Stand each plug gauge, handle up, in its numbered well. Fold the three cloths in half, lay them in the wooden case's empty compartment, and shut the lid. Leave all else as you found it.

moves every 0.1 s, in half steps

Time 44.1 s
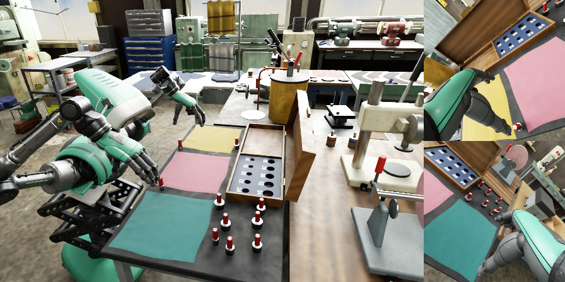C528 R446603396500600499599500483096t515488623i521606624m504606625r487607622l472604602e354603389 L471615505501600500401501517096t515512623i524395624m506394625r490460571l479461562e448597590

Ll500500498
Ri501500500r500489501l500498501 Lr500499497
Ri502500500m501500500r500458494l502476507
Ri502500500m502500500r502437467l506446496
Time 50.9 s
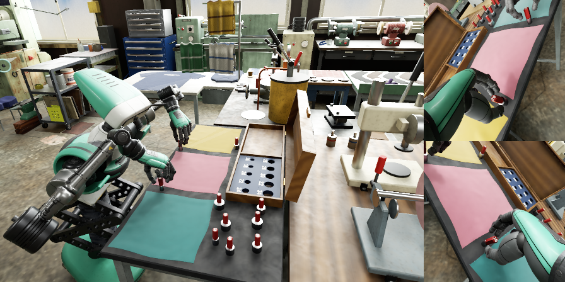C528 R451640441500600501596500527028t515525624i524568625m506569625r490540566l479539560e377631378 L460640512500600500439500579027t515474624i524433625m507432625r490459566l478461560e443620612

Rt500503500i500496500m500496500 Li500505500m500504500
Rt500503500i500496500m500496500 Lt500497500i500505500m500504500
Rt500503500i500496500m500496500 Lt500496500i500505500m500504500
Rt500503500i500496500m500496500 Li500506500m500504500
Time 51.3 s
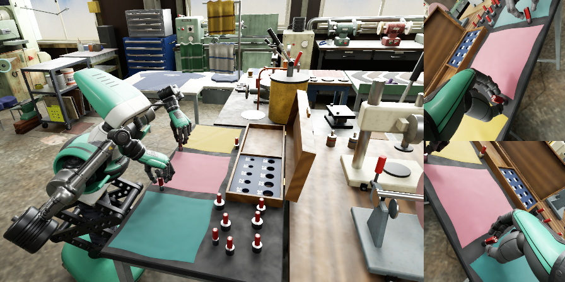C528 R451640441500600501596500527020t515528624i524563625m506564625r490540566l479539560e377631378 L460640512500600500439500579018t516470624i524439626m507437625r490459566l478461560e443620612

Rt500503500i500496500m500496500 Lt499496500i500506500m500505500
Rt500504500i500496500m500496500 Lt499496500i500506500m500505500
Ri500496500m500496500 Lt500496500i500506500m500505500
Rt500504500i500496500m500496500 Lt500501500i500501499m500505500
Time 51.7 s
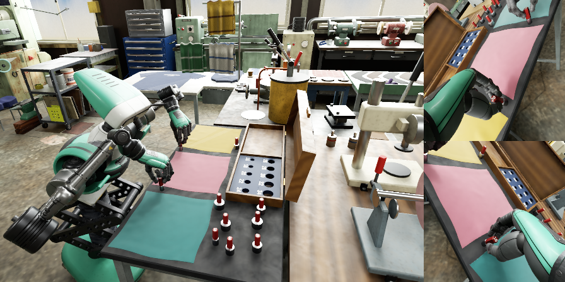C528 R450640441500600501596500527011t515532624i524558625m506559625r490540566l479539560e377631378 L460640512500600500439500579009t515468625i524445626m507442625r490459566l478461560e443620612

Rt500504500i500496500m500496500 Lt500499500i499502499m499500500
Rt499499500i500495500m501500500 Lt501492498i499504499m499502499r500500499l500500499
Ri500497500m500501500 Lt501486496i499506498m499503498r500500497l501500497
Rt500506498i499499499m500497499l500500499 Lt501486496i499506498m500505498
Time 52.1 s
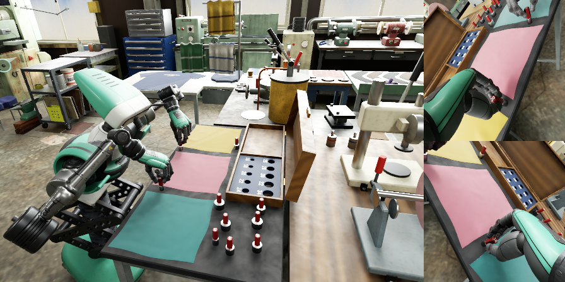C528 R451640441500600501596500527010t515531624i524555626m506558625r490540566l479539560e377631378 L460640512500600500439500579006t515466624i524446625m506442625r490460564l479461558e443620612

Rt501513496i499498498m500495498r500500497l501500497 Lt501487496i498507498m500506497r500500497l501499497
Rt501510498m500496499 Lm500507497r500500497l501499497
Ri499497499m500495498r500500497
Rt501508498i499496499r500500497l501500497 Lt501487496r500500497l500500498
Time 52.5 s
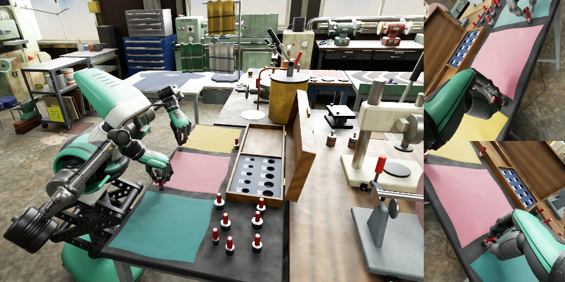C528 R450640441500600501596500527007t515535624i523555625m507558626r490540563l479539557e377631378 L460640512500600500439500579006t515466624i523447626m506443625r491460561l479460555e443620612

Lr499500497l500500498
Rr500500497 Lt501486496i499507497l500500498
Rr500500497l500500498 Lr500499497l500499498
R500492500 L500492500
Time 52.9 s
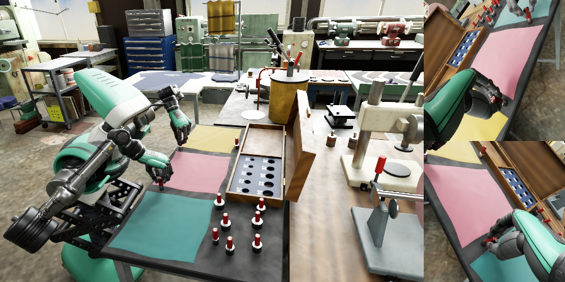C528 R450640441500600501596500527006t516535624i523555625m507558626r491540559l479539554e377631378 L460640512500600500439500579006t514466624i524448625m506443625r490459558l479460552e443620612

R500484500m499494497r500501498l500501498 L500484500
R500472500 L500472500t502486495i498506498m499508496r499499499l500499499
R500462500500502500500 L500462500
R506458501r499501499l500501499 L506458501
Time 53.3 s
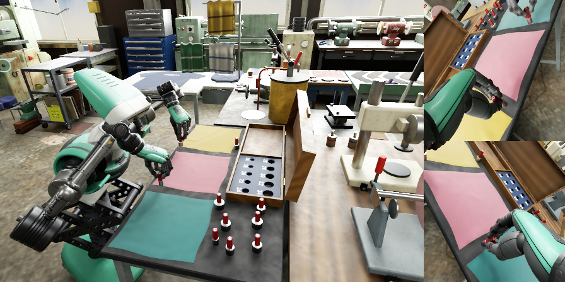C528 R451633441500600501597500526006t516535624i523555625m506558625r491540558l479540552e381631378 L460633512500600500439500579005t514465624i524447626m506443625r490458557l478458551e443618611

R516460501500504500500 L513460504r500499499
R529466501500506500500 L525464506500496500500
R537470502500508500500t500510497m500494497r500501499l500501499 L534468507500494500500
R537474504500508500500t500512496i499496498m500493497 L534474507500494500500
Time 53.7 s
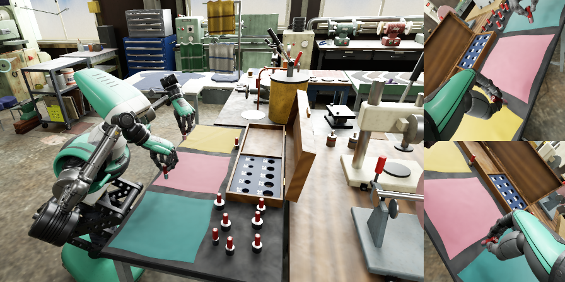C528 R457626441500600501598500522006t516535624i523555625m506558625r490541557l478541551e392629380 L466626513500600500437500577005t514465624i524447626m505443625r490458556l478458551e445616609

R533480503500508500500i499495498r500501499 L530480507500496500500
R525486502t501513496m499492496r500502499 L523486506
R514490502500504498500 L515490504500498500500e498492498
R506494501 L506494501
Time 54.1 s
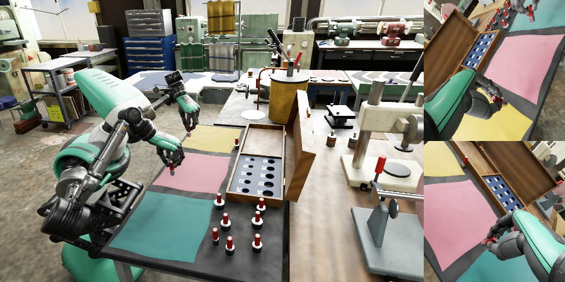C528 R462624441500600501598500518005t516536624i523554624m506557625r490543556l478542551e399628382 L470623514500600500435500576005t514465624i524447626m505443625r490458556l478458551e445615608

hold
hold
hold
B502500500
B507500500
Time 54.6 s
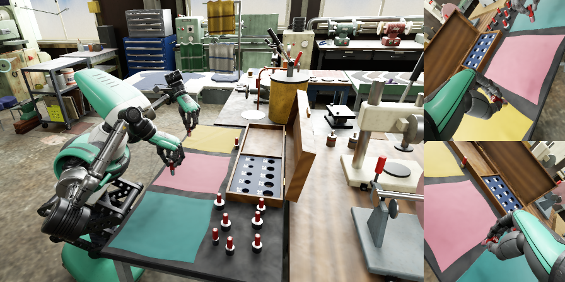C528 R462623441501600501598499518005t516536624i523554624m505557625r490543556l478542551e399628382 L470623514500600500435500576005t514465624i524447626m505443625r490458556l478458551e445615608

B514500500
Rt500512496 B521500500
B526500500
B530500500
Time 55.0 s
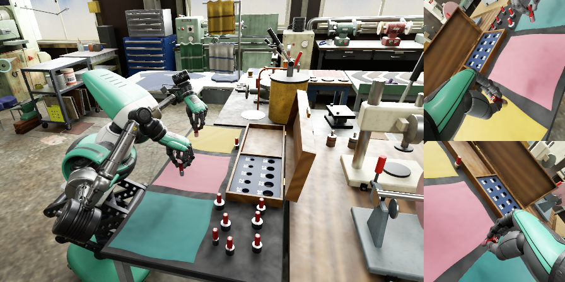C528 R472624440500600501598499518005t516536624i523554624m505557625r490543556l478542551e407628381 L480623513500600500435500576005t514465624i524447626m505443625r490458556l478458551e453615607

B532500500
Lt501487495i498507497r500499500 B533500500
L500500500 B531500500
B528500500
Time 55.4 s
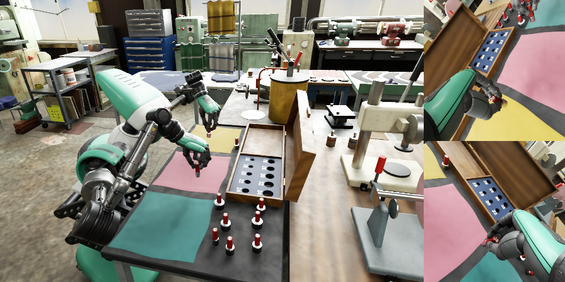C528 R486624437500600501598500518005t516536624i523554624m505557625r490543556l478542551e421628379 L494624510500600500435500576006t514466624i523448625m505443625r490457556l478458551e467615604

B523500500
B517500500
B510500500
Rt499512496i499496499
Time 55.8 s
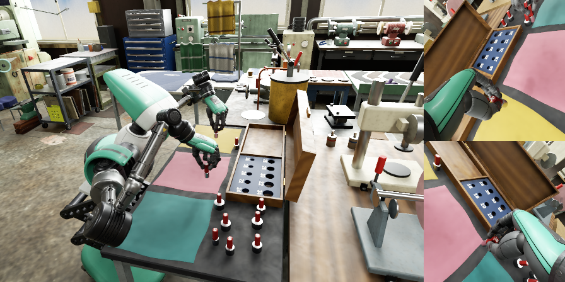C528 R492624436500600501598500518005t516536624i523554624m505557625r490543556l478542551e429628377 L500624509500600500435500576006t514466624i523448625m505443625r490457556l478458551e474615603

hold
hold
hold
hold
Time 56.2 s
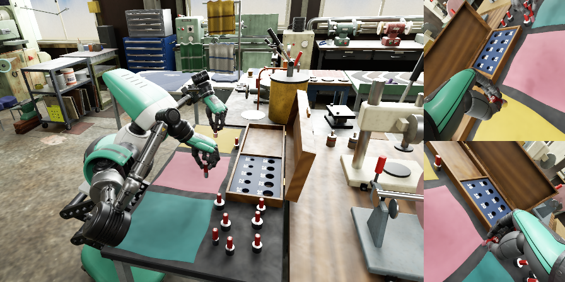C528 R491624437500600501598499518005t515536624i523554625m505558625r490543556l478542551e428628377 L499623509500600500435500576006t514466624i523448625m505443625r490457556l478458551e474615603

hold
hold
R505498505
R512500512
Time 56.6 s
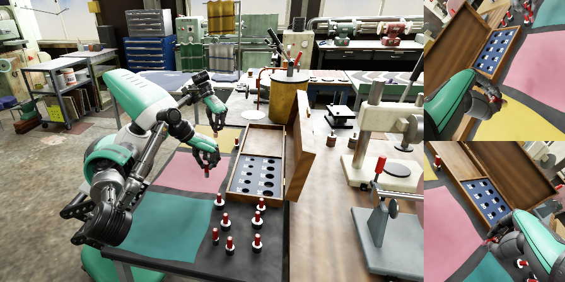C528 R492624437500600501598499518005t515536624i523554625m505558625r490543556l478542551e429628377 L499623509500600500435500576006t514466624i523448625m505443625r490457556l478458551e474615603

R520500521500502500500
R527500526
R536500535500502498500
R546502543500502498500
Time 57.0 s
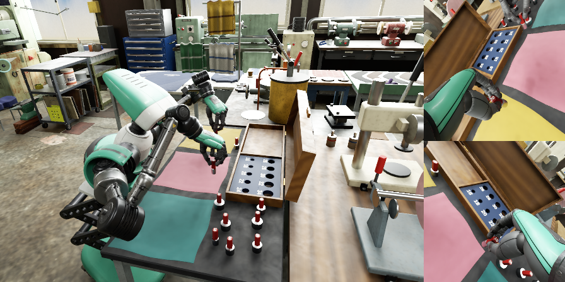C528 R499624443501600501599499516005t515536624i523554625m505558625r490543556l478542551e437627381 L499623509500600500435500576006t514466624i523448625m505443625r490457556l478458551e474615603

R553502550500502498500
R555502552500504498500
R555502554
R557502553500504498500
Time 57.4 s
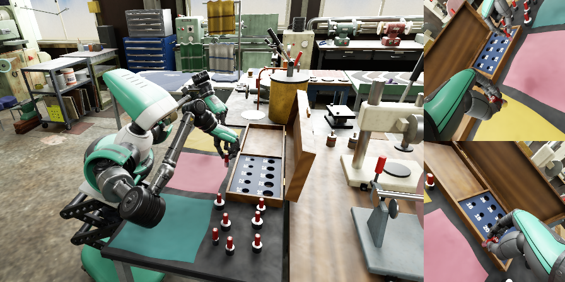C528 R510625453501600500599499515005t515536624i523554625m505558625r490543556l478542551e449625389 L499623509500600500435500576006t514466624i523448625m505443625r490457556l478458551e474615603

R557502553
R555502554500504498500e544482547
R555500554e540482548
R557500553500504498500e539484552
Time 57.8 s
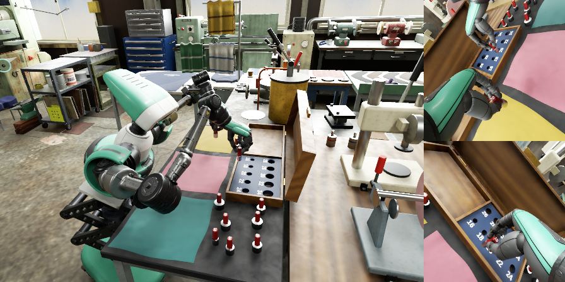C528 R524625466501600500599499512005t515536624i523554625m505558625r490543556l478542551e460622399 L500623509500600500435500576006t514466624i523448625m505443625r490457556l478458551e475615603

R557502553
R553508552500504498500
R543516540
R531520527
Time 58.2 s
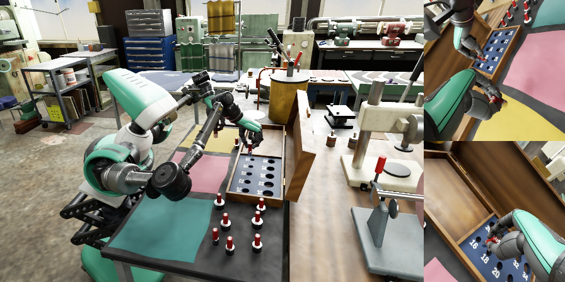C528 R535628475501600499600499510005t515536624i523554625m505558625r490543556l478542551e467620411 L500624509500600500435500576006t514466624i523448625m505443625r490457556l478458551e474614603

R519524517t498512496m500491496
R510524511
R505520507500500498500
R503514504
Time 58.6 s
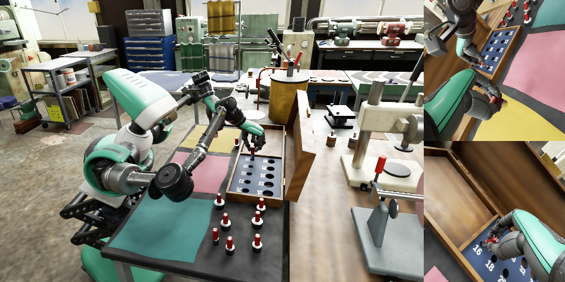C528 R537633478502600499600498510005t514536624i523554625m506558625r490543556l478542551e468622412 L499623509500600500435500576006t514466624i523448625m505443625r490457556l478458551e474614603

R500506502 Lt501487496i499506498
R500502500
hold
hold
